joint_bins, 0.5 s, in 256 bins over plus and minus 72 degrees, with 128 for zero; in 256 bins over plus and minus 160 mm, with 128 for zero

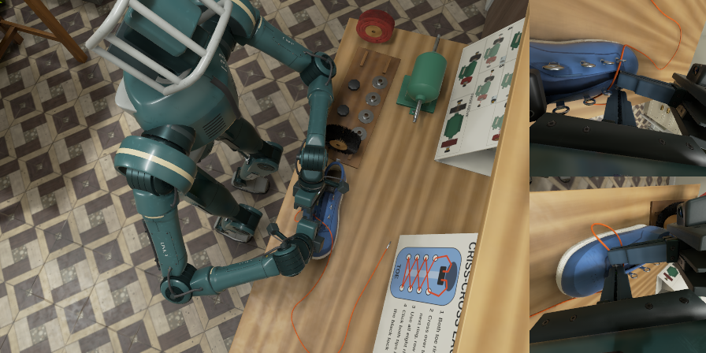R joints 17 43 -19 112 -103 79 -147, 424 -168 93, 15 64 -76, -4 77 64, 2. L joints 53 6 -72 96 -126 70 72, 393 -157 89, 9 -55 -83, -15 -83 53, 3. Torso joints 408. Base. Camera 471 -415 1252, -19 28 -94, 94 32 -10

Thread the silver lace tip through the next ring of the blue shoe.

128 128 128 128 128 128 128 1 128 129 128 129 128 128 128 42 128 128 128 128
